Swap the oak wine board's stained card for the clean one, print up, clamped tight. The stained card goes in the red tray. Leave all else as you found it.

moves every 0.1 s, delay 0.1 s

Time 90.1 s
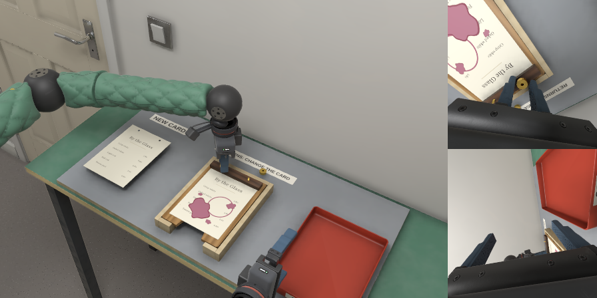C545 R531713393555516582491599487110e490705222 L500741481500600500502500600027e378701514

L499498500500559500500e507498496
L499500499500559500500
L499498500500559500500
L498498500500560500500e505500497
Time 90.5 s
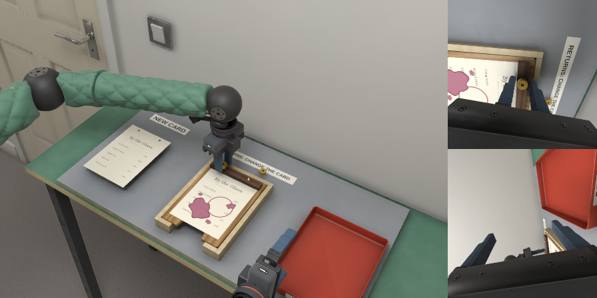C545 R531713393555516582491599487110e490704222 L500741481500600500575500567027e378699514

L498498501500559500500
L498498501499560500500
L499499500499559500500e507501496
L499499500500560499500
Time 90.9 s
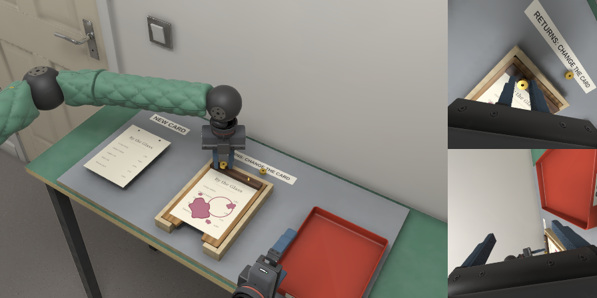C545 R531713393555516582491599487110e490705222 L500741481499600500599501489027e378699514

L499498500500559499500
L498499500500558500500e505500497
L498499500500557500500
L498498500500547500500
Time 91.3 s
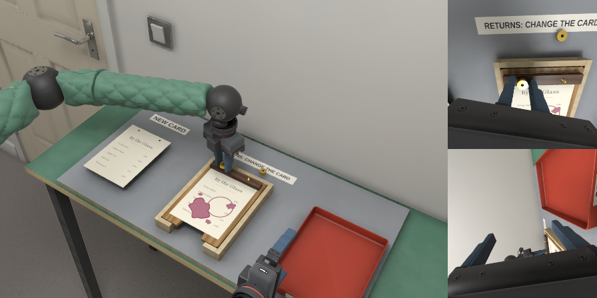C545 R531713393555516582491599487110e490705222 L500741481500600500558500419027e378698514

L499498500500534500473
L499498500500519500500
hold
hold
